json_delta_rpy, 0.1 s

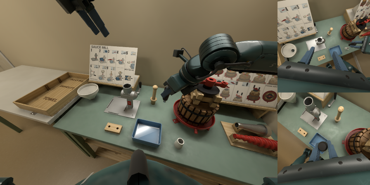R 410 -118 314, 39 27 -88, 56 -83 0, 24. L 502 136 522, 35 -35 -87, -71 -70 0, 60. Base. Head 0 40. Camera 115 0 562, 77 0 -64, 0 -100 0

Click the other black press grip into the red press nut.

{"right": {"position": {"x": 3.9, "y": -20.4, "z": 10.5}, "rotation": {"roll": 0.1, "pitch": -0.3, "yaw": -1.4}, "grip": 0.00}}
